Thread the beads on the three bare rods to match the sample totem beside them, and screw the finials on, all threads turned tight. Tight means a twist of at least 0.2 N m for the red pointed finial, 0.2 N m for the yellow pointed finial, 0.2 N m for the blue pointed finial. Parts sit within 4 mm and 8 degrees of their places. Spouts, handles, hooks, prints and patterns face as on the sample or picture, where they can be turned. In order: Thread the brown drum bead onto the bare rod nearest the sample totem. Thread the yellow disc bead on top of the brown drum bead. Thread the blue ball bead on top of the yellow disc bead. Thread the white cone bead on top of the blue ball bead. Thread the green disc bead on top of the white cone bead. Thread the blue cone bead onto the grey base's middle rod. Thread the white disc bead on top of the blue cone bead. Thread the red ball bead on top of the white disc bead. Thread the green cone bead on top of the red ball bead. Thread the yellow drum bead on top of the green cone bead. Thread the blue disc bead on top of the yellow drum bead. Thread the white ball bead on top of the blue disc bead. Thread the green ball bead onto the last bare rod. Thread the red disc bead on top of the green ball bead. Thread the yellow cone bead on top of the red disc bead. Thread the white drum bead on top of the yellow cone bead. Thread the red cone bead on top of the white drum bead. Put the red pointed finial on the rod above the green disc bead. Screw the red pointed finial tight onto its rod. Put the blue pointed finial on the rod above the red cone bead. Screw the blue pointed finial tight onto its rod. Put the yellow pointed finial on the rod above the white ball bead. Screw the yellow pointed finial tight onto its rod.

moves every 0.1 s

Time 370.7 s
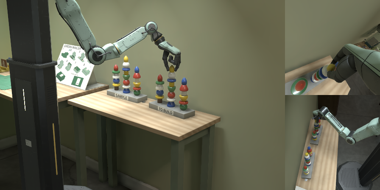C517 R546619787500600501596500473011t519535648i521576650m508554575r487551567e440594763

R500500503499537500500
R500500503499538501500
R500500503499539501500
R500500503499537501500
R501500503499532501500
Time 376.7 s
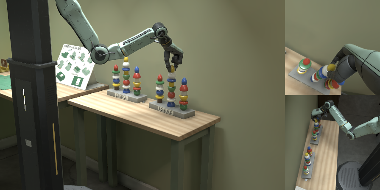C517 R547619787499600500580500560011t518535648i521577650m509553577r487550569e447591755

R499502501499536500500
R499503501499535499500m500501499r499502499
R499502502499534499500
R499502502499535500500
R500503502500536500500
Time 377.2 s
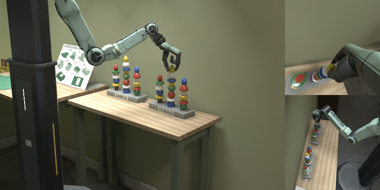C517 R546619787500600500600500497011t518535648i521577650m509554576r486552567e439595761

R500503502499535500500
R500502502499533501500
R500503502499532501500
R500502502499533501500
R500502502499533501500
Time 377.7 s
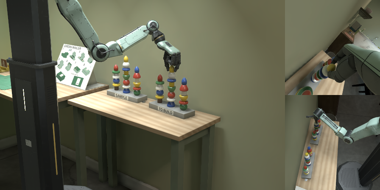C517 R546619787500600501579500438011t517535648i521577650m509554576r486552567e444591769

R500502502499529501500
R500502502499523500500
R500502502499512501500t508526492
R500502502499504501500
hold
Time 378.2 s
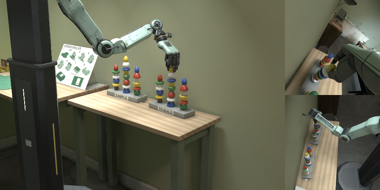C517 R546619787501600500558499419011t516535648i521577650m509554576r486552567e450586774

hold
R500502502500498501500t507518495i503482495
R500501502500497501500t502505499i501494499
R500500502500497501500t500499500i500500499
Ri500500499
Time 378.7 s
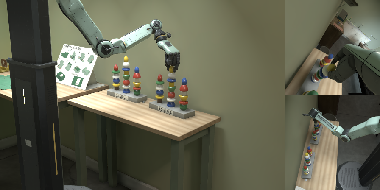C517 R546619787500600500561500421014t516534648i520579650m509554576r486552567e449587774

R501500501500497501500t500499500i500500499
R500499501500495500500t500499500
R500499500500485500500t500497500i500502500
R500499500500473500500t501492500i499507500m500499505r500498504
R499500499500466500500t502493500i499507500m500499507r501497507
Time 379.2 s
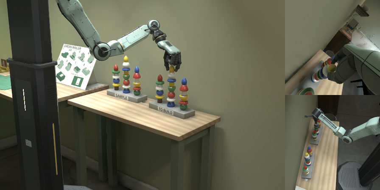C517 R546619788500600500582500443021t516528648i520584649m509553578r486551569e446590771

R499500499500464500500t503496501i500504501m499500507r501497508
R500500500500463500500i500501501m499500507r500498507
R500500500500463500500m500500506r500499505
R500500499501464500500t501500500m500499505r500500504
R500501499501465500500m500500502
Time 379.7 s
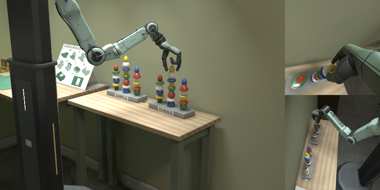C517 R546619788500600499600500509024t519526649i520587650m508552588r487548579e440594761

R500500499501465500500m500500502
R500500499501465500500
R500500500501465500500
R500501500501463501500
R501500500500462501500
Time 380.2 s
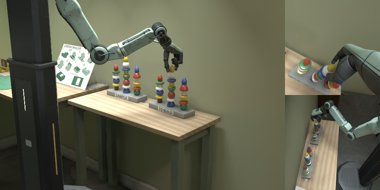C517 R546619788500600499571500570025t519526649i520587650m508553589r487548580e446592755

R501500499500462501500
R500500499501461501500
R500500500501460501500
R500499500500460501500
R500499500500461501500
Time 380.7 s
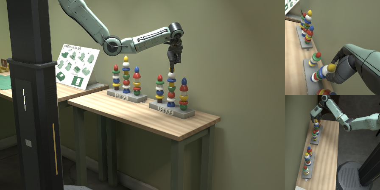C517 R547619787500600500504500600025t519526649i520587650m508553589r487548580e464580753

R500499500500463501500
R500499501500465501500
R500499501500469500500
R500499500500482500500
hold
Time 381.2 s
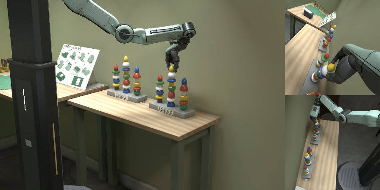C517 R547619788500600500455500589025t519526649i520587650m508553589r487548580e479564756

R499500500500499500500
R499500500500500500500
Rt500502500i500496500
R501500500500502500500t500506500i500493500
Rt500509500i501490500
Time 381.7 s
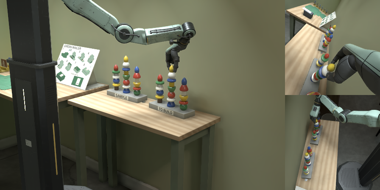C517 R547619788500600500456500590019t519529649i520582651m508553589r487548580e480564756

R500500500500503500500t500510500i501489500
R499500500500503500500t500510500i501493500
R499500500500503500500t501508498i502490497m500500499r500500499
R499501500500503500500t502518494i503480493m500499496r500500496
R500501500500502500500t504527490i505472489
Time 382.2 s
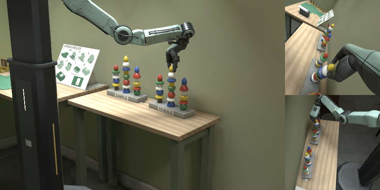C517 R547619788500600500460500592012t519534649i521577650m508552587r487549577e478566755

R500500500500504500500m500500496r500500496
R499500500500512500500t504529490i505472489m500500496r500500497
R499501499500520500500m500500496r500500497
R499501499500529500500m500500496r500501497
R499502500500534500500
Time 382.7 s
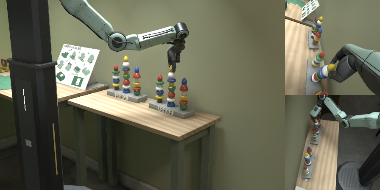C517 R546619788500600500496500600010t513535648i523576650m508552581r487549572e471574753

R500502500500532499500t510528491m500500496r500501497
R500502500500525499500t513528491i502473490r500501497
R501502500500514500500
R501502500500505500500t515528491m500501498r500501498
hold
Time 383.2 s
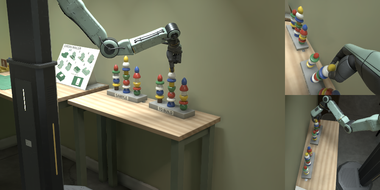C517 R546619788500600500525500597010t514535648i521576650m508553577r487551568e461583753

hold
R500502500499506500500
R500502500499512500500
R500502500500514500500t514529490i505474490m500501499r500501499
R500502500500514500500
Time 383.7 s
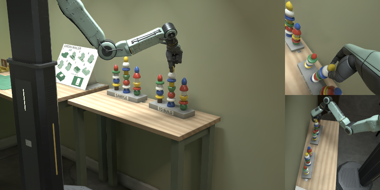C517 R547619787500600500541500591011t515535648i522576650m508554576r487552567e457585753

R500502500500509500500
hold
hold
R499502501500506500500t515529490i501473490
R499502501500512500500
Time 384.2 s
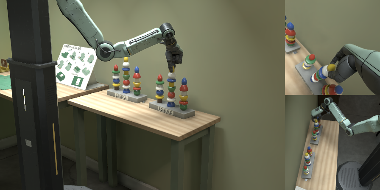C517 R547619788500600500550500587011t516534648i521576650m508554575r487552567e455587753

R499502501499514500500t516529490
R500502500499514500500i504474491
R500502500500509500500
hold
hold
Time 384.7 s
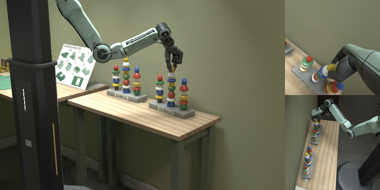C517 R547619787500600500562500578011t517534648i521576650m508554575r487552567e451589754

R499502501500507500500
R499502501499513500500
R499502501499514500500t516529490
R499502501500513500500
R499502501500509500500
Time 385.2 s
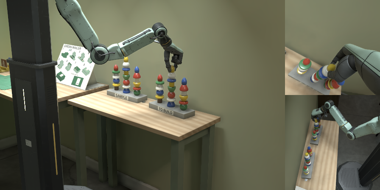C517 R547619787500600500576500564011t517534648i521576650m508554575r487552567e447592755

hold
Rt516530489i504475491
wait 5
Rt509515496i502487496
Rt500499500i500499500
Ri500501500
hold
Rt501500500i499501500
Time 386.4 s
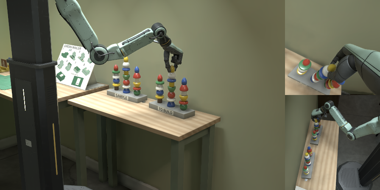C517 R546620788500600500578500563015t516532648i521578650m508554575r487552567e446592755

Ri500501500
Rt501496500i499505500m500500501r500500501
Rt503492500i499509499m500500502r500498505
Rm500498509r500499506
R500500500t502496500i500504500m500499510r500499506
Rt501500500m500499509r500499506
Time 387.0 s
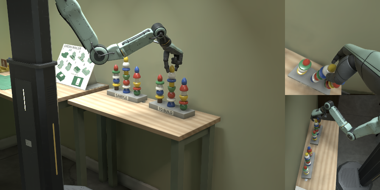C517 R546620788500600500578500563026t519525648i519587650m508552583r487550573e446592755

Ri500499500m500500506r500499505
Rm500500503r500498505
Rr500499503
Rm499500501
hold
hold
